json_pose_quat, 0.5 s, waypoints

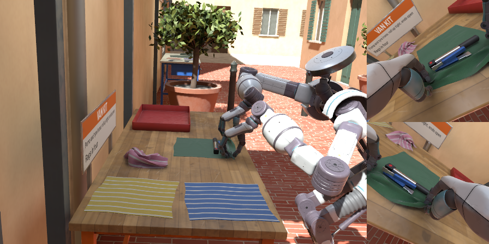R 646 -15 886, 4 0 -100, 100 1 4, 0, tips 22 53 151, 31 69 154, 6 66 152. L 651 224 868, 3 1 -100, -100 -1 -3, 17, tips 22 -44 150, 29 -77 152, 6 -85 153. Base. Camera 881 1900 1459, 0 -97 -26, -100 -2 4
{"right": {"position": [0.646, -0.015, 0.886], "rotation": [0.014, 0.703, 0.711, 0.011], "gripper": 0.000, "thumb": [0.022, 0.053, 0.151], "index": [0.031, 0.069, 0.154], "middle": [0.006, 0.066, 0.152]}, "left": {"position": [0.651, 0.224, 0.868], "rotation": [0.016, -0.711, 0.703, -0.007], "gripper": 0.017, "thumb": [0.022, -0.044, 0.150], "index": [0.029, -0.077, 0.152], "middle": [0.006, -0.085, 0.153]}, "base": [0.000, 0.000, 0.000]}

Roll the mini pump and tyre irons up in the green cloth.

{"right": {"thumb": [0.024, 0.070, 0.143], "index": [0.029, 0.055, 0.148], "middle": [0.007, 0.062, 0.151]}, "left": {"rotation": [0.017, -0.711, 0.703, -0.008], "gripper": 0.036, "thumb": [0.021, -0.030, 0.153], "index": [0.030, -0.084, 0.155], "middle": [0.006, -0.085, 0.155]}}
